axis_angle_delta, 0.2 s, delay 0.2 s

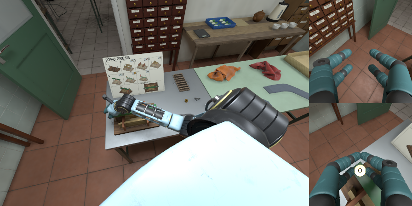R 554 -99 157, 64 27 -72, 39 -92 0, 0, tips 19 -6 131, 19 7 130, -19 16 131, -19 -19 131. L 490 450 399, 78 11 -62, 14 -99 0, 34, tips 19 25 131, 19 -25 131, -19 -25 131, -19 25 131. Base. Head -42 55. Camera 106 -47 758, 42 -38 -82, -67 -74 0

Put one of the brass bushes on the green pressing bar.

right position: 0.0 0.0 -1.2; rotation: 0.48 -0.50 0.72 0.2; thumb: 0.0 0.3 -0.1; index: 0.0 -0.3 -0.2; middle: 0.0 -0.5 -0.1; ring: 0.0 0.5 -0.1
left position: 0.0 0.0 0.0; gripper: 3.4; thumb: 0.0 0.0 0.0; index: 0.0 0.0 0.0; middle: 0.0 0.0 0.0; ring: 0.0 0.0 0.0
base: 0.0 0.0 0.0
head: 0.1 0.0
